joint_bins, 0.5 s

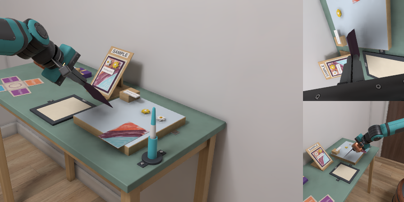R joints -36 -4 111 -35 38 -39, 653 340 129, 70 8 -71, -71 -8 -70, 1. Camera 200 -511 514, 60 68 -43, 76 -65 4

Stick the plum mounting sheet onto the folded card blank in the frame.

101 147 114 108 139 163 0
